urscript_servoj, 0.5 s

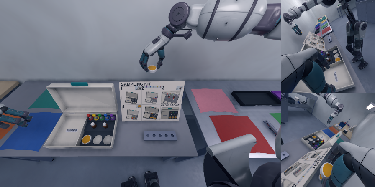R joints 123 61 -108 111 125 -61 -48, 576 -199 346, 0 -4 -100, 3 100 -4, 48, tips 21 22 153, 30 91 154, 6 91 154. L joints 115 94 -107 108 125 -81 -83, 434 501 254, 0 0 -100, 6 100 0, 58, tips 21 -19 154, 30 -97 155, 6 -97 155. Torso joints 547. Base. Head -14 50. Camera 132 -19 672, 62 -15 -77, -24 -97 0
servoj([2.1424, 1.0600, -1.8905, 1.9323, 2.1732, -1.0640, -0.8306]) # right
rq_move(152) # right
set_thumb([0.021, 0.022, 0.153]) # right
set_index([0.030, 0.091, 0.154]) # right
set_middle([0.006, 0.091, 0.154]) # right
servoj([2.0088, 1.6384, -1.8595, 1.8905, 2.1763, -1.4169, -1.4471]) # left
rq_move(130) # left
set_thumb([0.021, -0.019, 0.154]) # left
set_index([0.030, -0.097, 0.155]) # left
set_middle([0.006, -0.097, 0.155]) # left
set_torso([0.547])
set_base([0.000, 0.000, 0.0000])
set_head([-0.2436, 0.8732])

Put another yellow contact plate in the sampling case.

servoj([2.1971, 1.0233, -1.9259, 2.1368, 2.0561, -0.9108, -0.5320]) # right
rq_move(184) # right
set_thumb([0.022, 0.033, 0.151]) # right
set_index([0.030, 0.085, 0.153]) # right
set_middle([0.006, 0.087, 0.153]) # right
servoj([2.0083, 1.6369, -1.8604, 1.8892, 2.1765, -1.4164, -1.4475]) # left
set_head([-0.2450, 0.8726])
